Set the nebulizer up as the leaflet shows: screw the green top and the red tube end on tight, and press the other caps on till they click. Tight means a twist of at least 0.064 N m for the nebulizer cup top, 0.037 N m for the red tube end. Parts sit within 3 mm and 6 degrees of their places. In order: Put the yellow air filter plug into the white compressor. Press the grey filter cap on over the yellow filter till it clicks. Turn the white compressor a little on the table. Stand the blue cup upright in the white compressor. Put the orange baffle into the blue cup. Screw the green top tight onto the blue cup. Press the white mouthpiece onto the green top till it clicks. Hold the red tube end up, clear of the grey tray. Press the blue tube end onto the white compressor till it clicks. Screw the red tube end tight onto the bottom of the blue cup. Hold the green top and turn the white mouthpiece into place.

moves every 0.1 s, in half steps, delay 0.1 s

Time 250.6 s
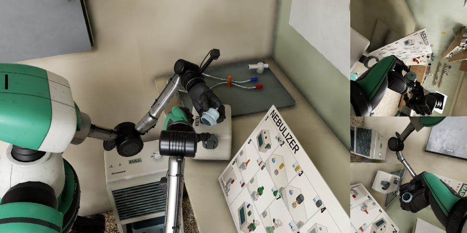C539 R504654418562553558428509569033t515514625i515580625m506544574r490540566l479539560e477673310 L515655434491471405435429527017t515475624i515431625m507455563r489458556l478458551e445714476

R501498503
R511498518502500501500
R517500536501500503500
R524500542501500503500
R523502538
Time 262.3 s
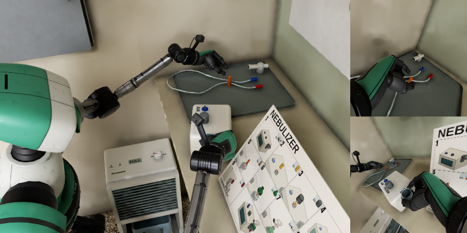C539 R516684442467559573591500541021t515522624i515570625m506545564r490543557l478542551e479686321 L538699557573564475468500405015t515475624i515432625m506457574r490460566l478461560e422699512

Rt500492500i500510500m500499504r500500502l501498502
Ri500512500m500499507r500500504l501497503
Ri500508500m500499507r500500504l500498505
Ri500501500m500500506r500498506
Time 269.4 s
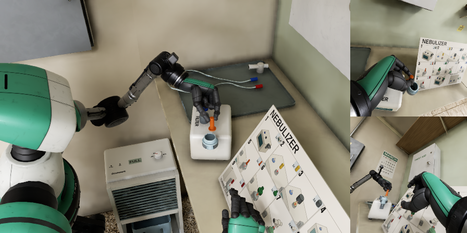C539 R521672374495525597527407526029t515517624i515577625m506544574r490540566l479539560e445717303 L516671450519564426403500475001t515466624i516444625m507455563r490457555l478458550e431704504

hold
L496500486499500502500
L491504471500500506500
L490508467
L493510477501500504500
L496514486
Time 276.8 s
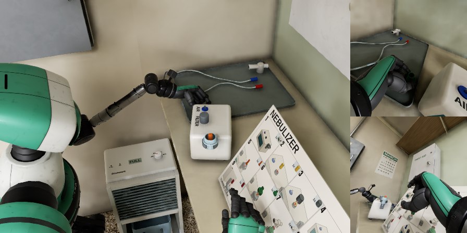C539 R521672374495525597527407526029t515517624i515577625m506544574r490540566l479539560e445717303 L515710510560564452438500422013t515473625i515432625m506457574r490460566l478461559e397721500

Lt500496500i500505500
Li500503500
Lt501490497i501510497m500500499r500500499l501500499
Lt502480493i503520493m500500497r500500497l501499498
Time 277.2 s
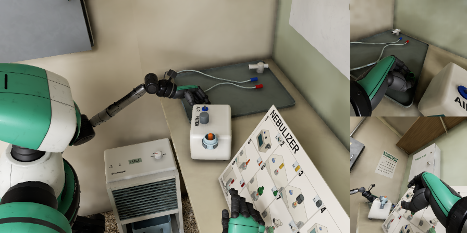C539 R521672374495525597527407526029t515517624i515577625m506544574r490540566l479539560e445717303 L515710510560564452438500422008t515469625i515435626m506457574r490460566l478461559e397721500

Lt503472488i505527488l501500497
Lm500500497r500500497l501500497
Lt503473489i505528488m500500497r500500497l501500498
Lm500500497r500500497l500500498
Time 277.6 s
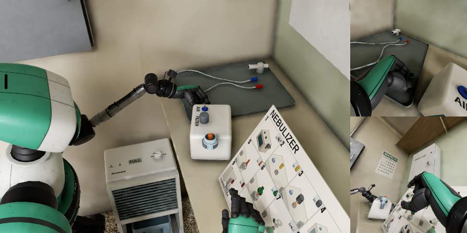C539 R521672374495525597527407526029t515517624i515577625m506544574r490540566l479539560e445717303 L515710510560564452438500422005t515467624i515437625m506456571r490460563l479461557e397721500

Lm500500497r500500497l500500498
L500494500
L499472502i503527488m500500497r500499497l500499498
L499446504
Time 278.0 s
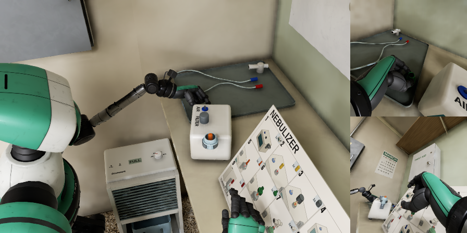C539 R521672374495525597527407526029t515517624i515577625m506544574r490540566l479539560e445717303 L515710510560564452438500422005t514467624i518437625m506456567r490460560l479461554e397721500

L498424506m500500497l500499498
L499412504
L498406495t506473489m500499498r500499499l500499499
L497406484
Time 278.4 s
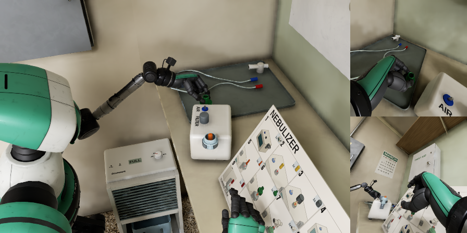C539 R521672374495525597527407526029t515517624i515577625m506544574r490540566l479539560e445717303 L515696511560564452438500422005t513467624i515437625m506456564r490460557l478460552e401716505

L495406465500498500500
L494408449502494501500r500499499l500499499
L494414430502494501500e543454523
L493424415501494498500e547456518
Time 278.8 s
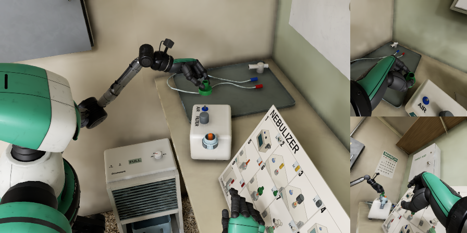C539 R521672374495525597527407526029t515517624i515577625m506544574r490540566l479539560e445717303 L514677504561564454439500420006t515467624i515437625m506455563r490458557l478459551e410708511

L493440404501494498500e551464507
L494456396501494498500
L492472389501494498500
L491488385500494500500
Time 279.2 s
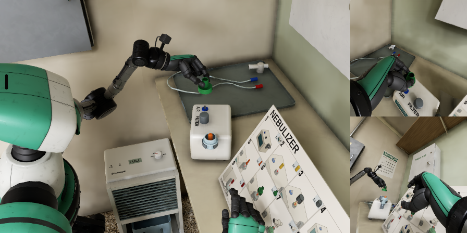C539 R521672374495525597527407526029t515517624i515577625m506544574r490540566l479539560e445717303 L513664485564564457443501418006t515467624i515437625m506455563r490458556l478458551e420700512

L491498385500494500500
L493504385500494500500
L492510394501494498500
L492516406503494499500
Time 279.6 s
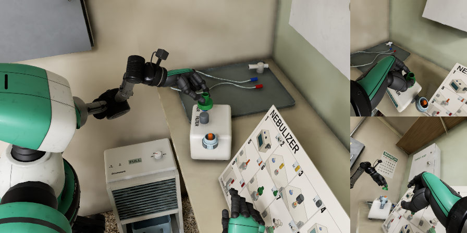C539 R521672374495525597527407526029t515517624i515577625m506544574r490540566l479539560e445717303 L511663465566564461447502415006t515467624i515437625m506455563r490458556l478458551e435698506

L494530437e526504475
L498538470
L498528493
hold
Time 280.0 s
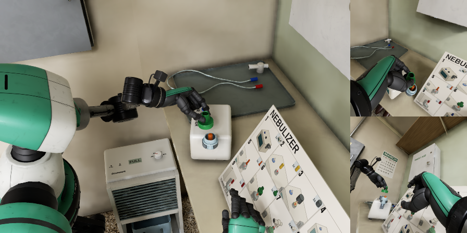C539 R521672374495525597527407526029t515517624i515577625m506544574r490540566l479539560e445717303 L510669448568564464450503413006t515467624i515437625m506455563r490458556l478458551e441698500

L500500500
hold
hold
hold
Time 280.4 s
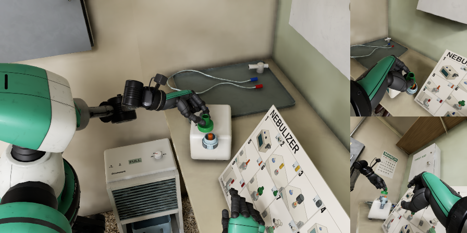C539 R521672374495525597527407526029t515517624i515577625m506544574r490540566l479539560e445717303 L510670448567564463450503413006t515467624i515437625m506455563r490458556l478458551e440699500

hold
L506502487498500499500
L514504477
L517506476
L513508481
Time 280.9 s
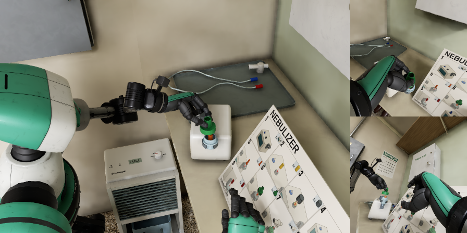C539 R521672374495525597527407526029t515517624i515577625m506544574r490540566l479539560e445717303 L512671445567564463450502413006t515467624i515437625m506455563r490458556l478458551e442699498

L506512489
L501516496
L500518500
L500520500t503473489r499499500
